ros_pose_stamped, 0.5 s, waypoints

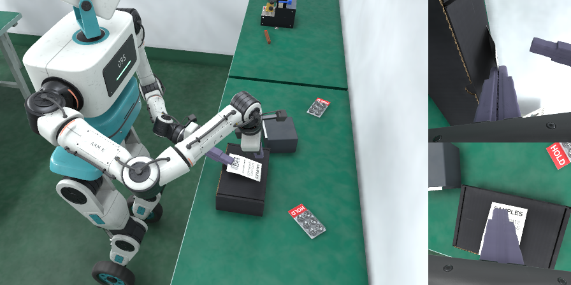R 577 -47 170, 17 29 -94, 11 -96 -27, 0. L 485 -45 109, 95 -26 -15, 16 1 99, 0. Base. Camera 628 -815 1004, -17 67 -72, 97 24 0
right_pose: {position: {x: 0.5774, y: -0.0467, z: 0.1703}, orientation: {x: -0.984, y: -0.044, z: -0.092, w: 0.143}}
right_gripper: {position: 0.0000}
left_pose: {position: {x: 0.4852, y: -0.0455, z: 0.1088}, orientation: {x: 0.591, y: 0.476, z: 0.379, w: 0.530}}
left_gripper: {position: 0.0001}
base: {forward: 0.0000, left: 0.0000, turn_left: 0.000}

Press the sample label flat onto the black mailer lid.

right_pose: {position: {x: 0.5735, y: -0.0477, z: 0.0943}, orientation: {x: -0.984, y: -0.044, z: -0.093, w: 0.144}}
left_pose: {position: {x: 0.4832, y: -0.0459, z: 0.0928}, orientation: {x: 0.590, y: 0.477, z: 0.380, w: 0.528}}
